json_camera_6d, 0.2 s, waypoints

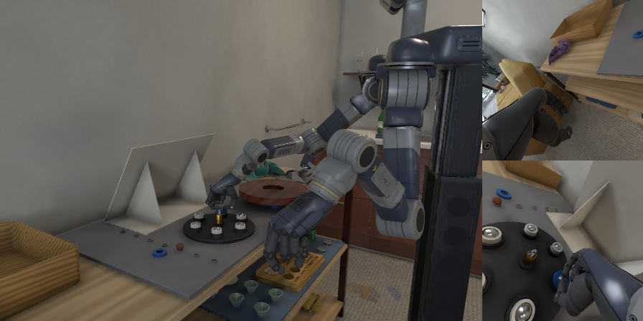R -67 174 1199, -2 98 20, -100 -2 3, 3, tips 18 34 104, 19 59 105, 6 43 70, -10 40 62, -21 39 56. L 89 190 654, 0 98 21, 93 -7 37, 25, tips 14 -26 125, 23 -67 126, 7 -67 126, -9 -40 66, -21 -39 59. Base. Camera 455, 1 -98 -20
{"right": {"position": [-0.067, 0.174, 1.199], "rotation": [-0.037, 0.197, -0.980, -0.999, -0.023, 0.033], "gripper": 0.003, "thumb": [0.018, 0.034, 0.104], "index": [0.019, 0.059, 0.105], "middle": [0.006, 0.043, 0.070], "ring": [-0.010, 0.040, 0.062], "little": [-0.021, 0.039, 0.056]}, "left": {"position": [0.089, 0.190, 0.654], "rotation": [-0.376, -0.195, 0.906, 0.926, -0.074, 0.369], "gripper": 0.025, "thumb": [0.014, -0.026, 0.125], "index": [0.023, -0.067, 0.126], "middle": [0.007, -0.067, 0.126], "ring": [-0.009, -0.040, 0.066], "little": [-0.021, -0.039, 0.059]}, "base": [0.000, 0.000, 0.000]}

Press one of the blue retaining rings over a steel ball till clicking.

{"right": {"position": [-0.066, 0.151, 1.200], "rotation": [-0.037, 0.199, -0.979, -0.999, -0.020, 0.034], "gripper": 0.013, "thumb": [0.018, 0.027, 0.107], "index": [0.018, 0.067, 0.108], "middle": [0.006, 0.043, 0.073], "ring": [-0.010, 0.041, 0.064], "little": [-0.021, 0.039, 0.058]}, "left": {"position": [0.088, 0.190, 0.654], "rotation": [-0.376, -0.195, 0.906, 0.927, -0.074, 0.369], "gripper": 0.025, "thumb": [0.014, -0.026, 0.125], "index": [0.023, -0.067, 0.126], "middle": [0.007, -0.067, 0.125], "ring": [-0.010, -0.040, 0.066], "little": [-0.021, -0.039, 0.059]}, "base": [0.000, 0.000, 0.000]}
